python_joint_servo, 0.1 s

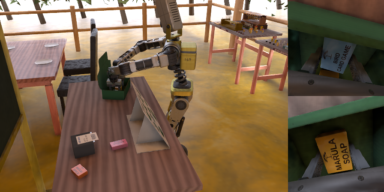R joints 77 17 -101 71 82 -72 -35, 497 -72 23, 0 0 -100, -100 -4 0, 54. L joints 79 19 -105 75 92 -59 -33, 495 43 29, 1 -21 -98, 100 4 0, 58. Torso joints 462. Base. Camera -50 1798 906, 16 -88 -45, -99 -17 -2
right.servo_j([1.338, 0.294, -1.770, 1.245, 1.438, -1.248, -0.615])
right.gripper.move(0.054)
left.servo_j([1.385, 0.338, -1.841, 1.303, 1.601, -1.026, -0.583])
left.gripper.move(0.058)
torso.move(0.462)
base.move(0.000, 0.000, 0.000)

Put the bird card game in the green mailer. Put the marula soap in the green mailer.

right.servo_j([1.328, 0.290, -1.771, 1.231, 1.433, -1.241, -0.621])
right.gripper.move(0.052)
left.servo_j([1.372, 0.333, -1.842, 1.292, 1.595, -1.018, -0.586])
left.gripper.move(0.056)
